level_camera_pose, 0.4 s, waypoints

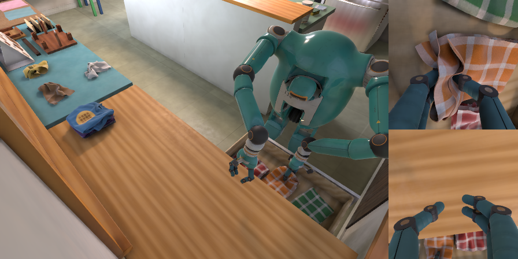R 188 873 514, -19 97 -16, -62 1 79, 29, tips 0 -24 146, 12 23 147, -12 22 147. L 477 1074 623, -25 95 -20, -72 -32 -61, 0, tips 0 6 146, 12 -6 148, -12 -6 148. Base. Camera 1761, 0 74 67, 100 0 0
R547718378481597484438501579029t500500500i500500500m500500500 L619769406475595480428468439000t500500500i500500500m500500500 B500500500

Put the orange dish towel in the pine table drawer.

R547718378481597484438501579030i500499500 L619769406475595479428467439000t500468479i500526485m500526485
